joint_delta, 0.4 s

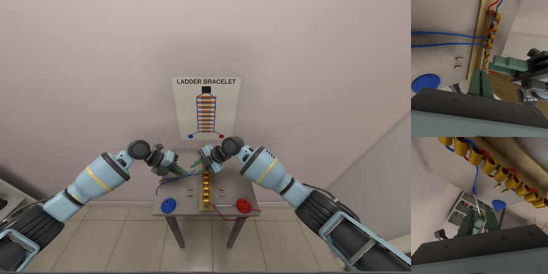R joints 63 15 -53 81 76 -69 91, 508 44 121, 0 71 -71, -71 -49 -50, 25. L joints 58 35 -49 93 87 -71 38, 485 94 121, 0 -70 -71, 0 -71 70, 3. Torso joints 487. Base. Head 0 40. Camera 138 0 620, 77 0 -64, 0 -100 0

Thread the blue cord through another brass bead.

R493473490468488519484500 L501492496495492503503497
